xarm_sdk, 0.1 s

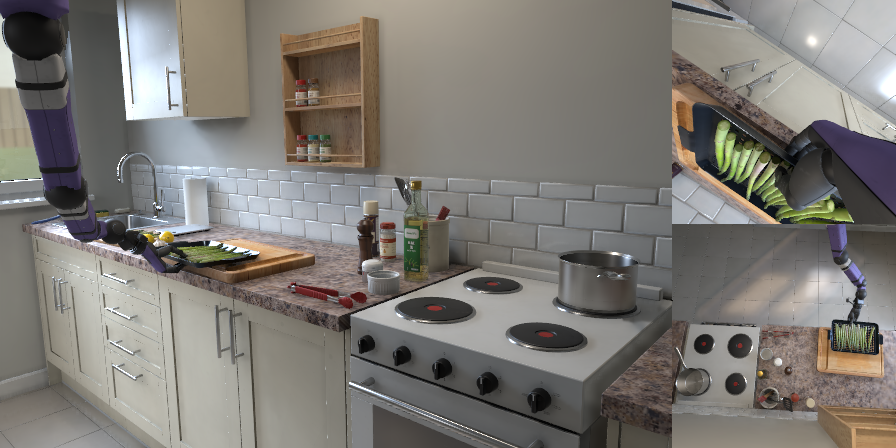R 468 273 964, 99 -14 4, 4 -1 -100, 7, tips 17 47 116, 20 68 123, 4 68 125, -13 69 119, -28 95 102. Base. Camera -431 -1297 1345, 70 69 -16, 70 -71 -2
arm.set_servo_cartesian([468.2, 273.5, 964.4, -87.7, -0.1, -98.3])
arm.set_gripper_position(61)
arm.move_thumb(17.4, 46.8, 115.6)
arm.move_index(20.5, 68.4, 122.7)
arm.move_middle(3.7, 68.5, 124.6)
arm.move_ring(-12.6, 69.2, 118.8)
arm.move_little(-28.1, 95.5, 101.6)
base.move(0.0, 0.0, 0.0)

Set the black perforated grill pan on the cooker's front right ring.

arm.set_servo_cartesian([469.2, 274.1, 968.6, -83.6, 1.0, -98.3])
arm.set_gripper_position(0)
arm.move_thumb(21.5, 70.7, 98.6)
arm.move_index(20.0, 48.6, 116.8)
arm.move_middle(4.6, 48.7, 117.1)
arm.move_ring(-12.4, 65.8, 118.0)
arm.move_little(-28.0, 94.1, 102.3)
base.move(0.0, 0.1, 0.0)
